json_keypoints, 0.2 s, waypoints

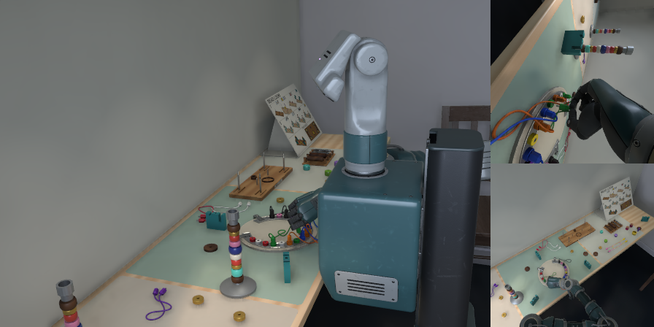R 304 -419 63, 70 -27 -66, 36 93 -1, 0, tips 15 38 107, 20 50 108, 7 44 67, -10 42 60, -21 40 54. Base. Camera -61 842 699, 35 -88 -32, -93 -35 -6
{"arm": {"points": [220.0, -386.1, 142.2, 300.6, -428.4, 63.4, 307.8, -409.7, 63.2], "thumb": [15.2, 38.1, 106.8], "index": [19.9, 50.1, 108.0], "middle": [6.8, 43.6, 67.5], "ring": [-9.6, 41.5, 59.8], "little": [-21.5, 40.4, 54.4]}, "base": [0.0, 0.0, 0.000]}

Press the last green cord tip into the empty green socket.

{"arm": {"points": [221.5, -384.7, 135.3, 302.1, -426.9, 56.5, 309.2, -408.2, 56.3], "thumb": [18.2, 42.0, 104.9], "index": [20.3, 46.9, 105.8], "middle": [6.8, 43.6, 67.6], "ring": [-9.7, 41.5, 59.8], "little": [-20.7, 40.2, 53.7]}, "base": [-0.2, 0.2, 0.000]}
